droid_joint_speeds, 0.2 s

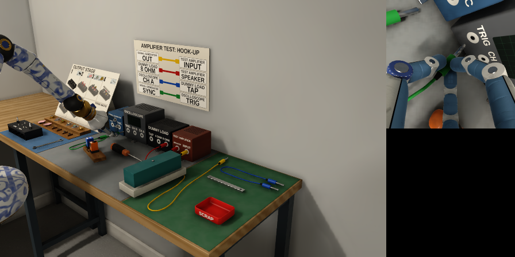R joints -51 44 -30 106 -23 -10 108, 637 254 53, 70 16 -70, 54 -76 36, 9, tips 0 -15 146, 7 4 144, -13 7 147. Torso joints 532. Base. Camera 110 -1204 631, 51 79 -35, 84 -55 -1

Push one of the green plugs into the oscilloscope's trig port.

[0.08, 0.00, 0.06, -0.03, -0.05, -0.06, -0.02, 1.00, 0.000, 0.000, 0.000, 0.000, 0.000, 0.000, 0.000, 0.000, 0.000, 0.000, 0.000, 0.000, 0.00]
